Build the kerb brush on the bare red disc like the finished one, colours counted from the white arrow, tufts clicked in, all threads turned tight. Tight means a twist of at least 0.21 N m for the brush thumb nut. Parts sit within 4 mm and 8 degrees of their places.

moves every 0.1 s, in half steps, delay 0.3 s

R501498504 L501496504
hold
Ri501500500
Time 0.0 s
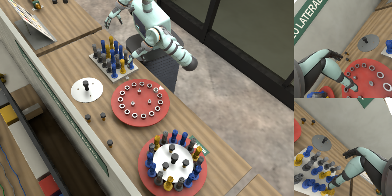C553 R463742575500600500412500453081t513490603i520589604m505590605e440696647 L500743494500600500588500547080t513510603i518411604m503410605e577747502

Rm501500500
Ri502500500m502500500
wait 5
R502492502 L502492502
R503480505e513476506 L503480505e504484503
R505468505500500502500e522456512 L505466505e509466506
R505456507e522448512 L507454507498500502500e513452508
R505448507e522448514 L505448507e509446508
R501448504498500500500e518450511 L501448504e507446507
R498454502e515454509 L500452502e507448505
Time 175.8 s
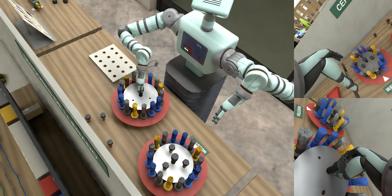C553 R508778478498600500481500402028t512519604i521560605m505560605e480748566 L591707389500600500578500563080t513510603i518411604m503410605e671702418

R501508504
R502510502
R502504502
hold
hold
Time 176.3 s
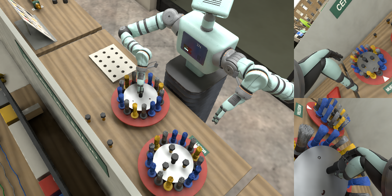C553 R508780478498600500481500402028t512519604i521560605m505560605e481749566 L591707389500600500578500563080t513510603i518411604m503410605e671702418

R502504502
R502514502
R499512504
R499508504t502520494i498489497m500490496
Rt501507499i499496500m500496499
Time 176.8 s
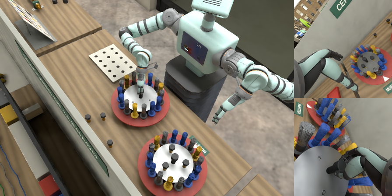C553 R508783477498600500481500402028t512519604i521560605m505560605e481751567 L591707389500600500578500563080t513510603i518411604m503410605e671702418

Rt500499500i500501500m500501500
Rt500499500i500501500m500501500
Rt500499500i500502500m500502500
Rt500498500i500502500m500502500
Rt500494500i500506500m500506500
Rt500492500i500508500m500507500
R502498502t500494500i500505500m500505500
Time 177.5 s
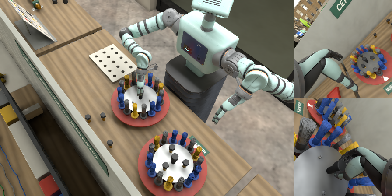C553 R508785478498600500481500402034t512516605i520562605m505563606e482752567 L591707389500600500578500563080t513510603i518411604m503410605e671702418

Rt501498500
hold
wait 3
R499494504
R499476504
R502454502
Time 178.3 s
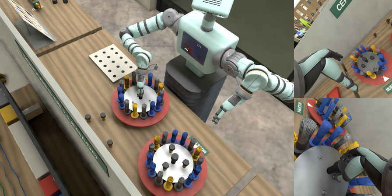C553 R508785478498600500481500402046t513510605i521569605m506569606e482753567 L591707389500600500578500563080t513510603i518411604m503410605e671702418

R502436502
R500426502
R500438502
R502460502
R501480504
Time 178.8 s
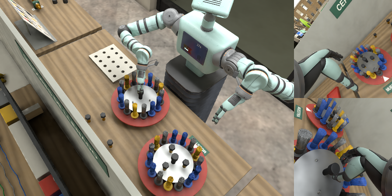C553 R508774478498600500481500402046t513510605i521569605m506569606e480747566 L591707389500600500578500563080t513510603i518411604m503410605e671702418

hold
hold
hold
hold
hold
hold
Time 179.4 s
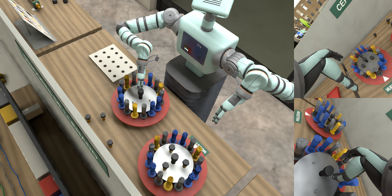C553 R508767478498600500481500402046t513510605i521569605m506569606e478740564 L591707389500600500578500563080t513510603i518411604m503410605e671702418

hold
Rt500499500i499501500m500499499
Rt500495501i498506501m499491496
Rt500488500i496513500m499475483
Rt500483499i495517499m499470467
Rt500485498i494514497m500479464
Rt500490498i497507498m500493477
Ri498502499m501498491
Rm501500496
hold
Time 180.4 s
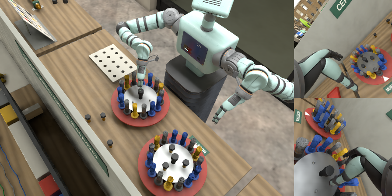C553 R508767478498600500481500402056t513494604i515587605m504538574e478740564 L591707389500600500578500563080t513510603i518411604m503410605e671702418

hold
Rm500500499
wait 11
R479500492500508500500t500505501i500498500
R455500480500518500500t500512501i500493501
R433500468500526500500t500516501i500488501
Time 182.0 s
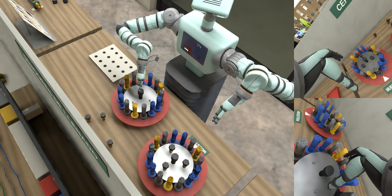C553 R508767478498600500481500402060t513489603i513588604m505537563e478740564 L591707389500600500578500563080t513510603i518411604m503410605e671702418

R418502459498532500500t500514501i500491500
R414502456498534500500t500513500
R412502458498536502500t500506500i500494499
R412500458498536502500t500505500i500492500
R410502458498536502500i500499500
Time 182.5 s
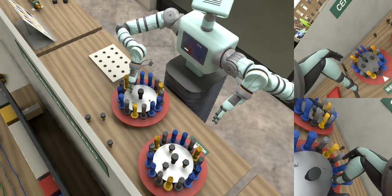C553 R494768470499600501463501407039t513504604i513575606m505537563e478739560 L591707389500600500578500563080t513510603i518411604m503410605e671702418

R412502458498536502500t500513498i500491499m500500498
R414508458498536502500t500501500i500497500m500499500
R418524461498534502500t500507499i500489499m500500499
R425542464498536502500t500495501i500501500m500500501
R446566474500536502500
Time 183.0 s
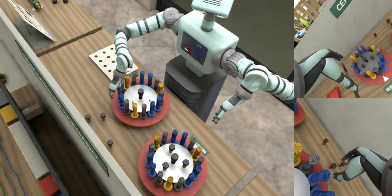C553 R467770457500600501432500427022t513517604i513566605m505537562e480738546 L591707389500600500578500563080t513510603i518411604m503410605e671702418

R468584486500536502500
R487590496498534502500t500498500
R498586502498532502500
R502566502498524502500
R502542502498516502500
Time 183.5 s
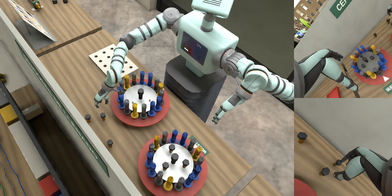C553 R452787449501600501412501453025t513513605i513565605m505537562e487744533 L591707389500600500578500563080t513510603i518411604m503410605e671702418

R502518502
R501502504
hold
hold
hold
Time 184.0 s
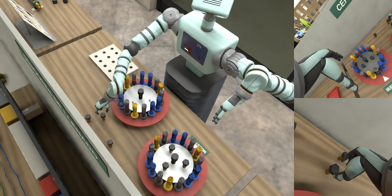C553 R452800449500600500405500468025t513513605i513565605m505537563e491748530 L591707389500600500578500563080t513510603i518411604m503410605e671702418

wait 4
R502514502
R502532502
R500534502
R499526504
R501514504
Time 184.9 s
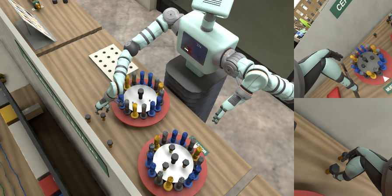C553 R452803449500600500405500468025t513513605i513565605m505537563e492750529 L591707389500600500578500563080t513510603i518411604m503410605e671702418

hold
hold
Rt500504500i499497500
Rt500509500i499492500
Rt500503500i500498500
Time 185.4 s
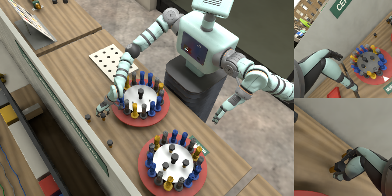C553 R452808449500600500405500468025t513513605i513565605m505537563e494751528 L591707389500600500578500563080t513510603i518411604m503410605e671702418

Rt500507499i501493499m500500499
Rt500503500i500495500m499500500
Rt500504500m499500500
Rt500503499i500497499
Rt501508498i502493498m501500498
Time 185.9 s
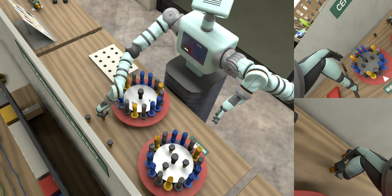C553 R452808449500600500405500468016t513520604i513559605m505537562e494751528 L591707389500600500578500563080t513510603i518411604m503410605e671702418

Rt501513496i502488496m501500497
hold
Rt501513497i501487497m500500497
Rm500500497
hold
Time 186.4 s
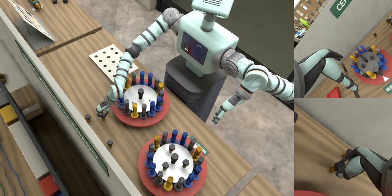C553 R452808449500600500405500468014t513521604i513558605m506537560e494751528 L591707389500600500578500563080t513510603i518411604m503410605e671702418

Rm500500497
R502492502
R502470502
R499442504m500500498
R501416504
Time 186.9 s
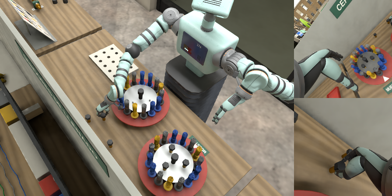C553 R452808449500600500405500468014t513521604i513558605m506537556e494751528 L591707389500600500578500563080t513510603i518411604m503410605e671702418

R501396504e477460504
R502388502502496500500m500501499e479452504
R506390503502488500500e479454506
R519396507500478500500e476462520
R536404515500468500500
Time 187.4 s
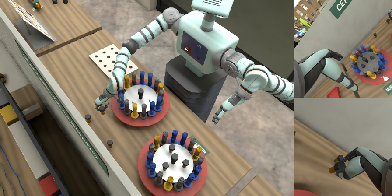C553 R452788449500600500405500467014t513521604i513558605m506537554e489745531 L591707389500600500578500563080t513510603i518411604m503410605e671702418

R559422525500464498500
R580444530500462498500
R592466533500462498500
R597482536500462498500
R599488536500462498500
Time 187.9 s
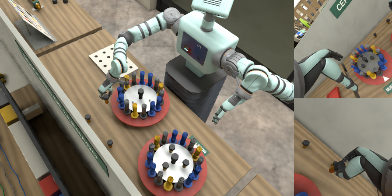C553 R462764452499600500417499444014t513521604i513558605m506538553e483737538 L591707389500600500578500563080t513510603i518411604m503410605e671702418

R600490534500462498500
R600488534502462498500
R599488536502462498500
R601490536500462498500
R599496536500464498500
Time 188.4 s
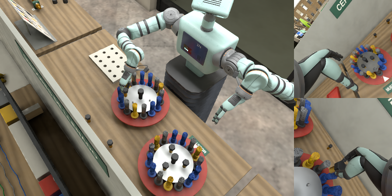C553 R489760461499600499442499419014t513521604i513558605m506538553e480738548 L591707389500600500578500563080t513510603i518411604m503410605e671702418

R596514533500462498500
R586538529500462498500e514544502
R561564523502464498500e522570514
R536578515502466498500
R515568507500474498500
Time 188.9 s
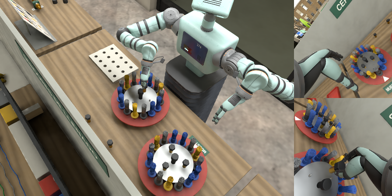C553 R515761470499600499474499404014t513521604i513558605m506538553e479740550 L591707389500600500578500563080t513510603i518411604m503410605e671702418

R505546505498482498500
R501522504
R500504502500498500500
hold
hold
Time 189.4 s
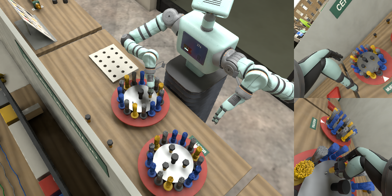C553 R522778472500600500498500400014t513521604i513558605m506538553e485756556 L591707389500600500578500563080t513510603i518411604m503410605e671702418

R501510504
R501524504
R500524502
R500514502
R500506502
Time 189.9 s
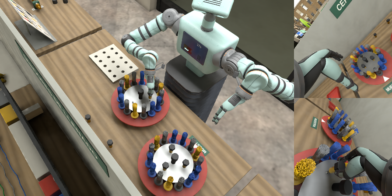C553 R522780472500600500498500400014t513521604i513558605m506538553e486757556 L591707389500600500578500563080t513510603i518411604m503410605e671702418

hold
hold
R501496504
hold
R499500504
R500502502
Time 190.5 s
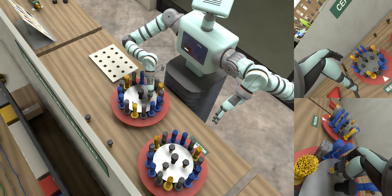C553 R522784472500600500498500400014t513521604i513558605m506538553e487760558 L591707389500600500578500563080t513510603i518411604m503410605e671702418

R502506502
R501510504
R499510504
R500506502
R500502502
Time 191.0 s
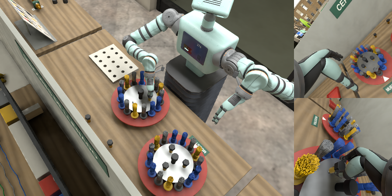C553 R522785472500600500498500400014t513521604i513558605m506538553e487760558 L591707389500600500578500563080t513510603i518411604m503410605e671702418

hold
hold
R500498502t500510498i502491498
R502496500t500504499i501497499
R514496500t500499500i500501500
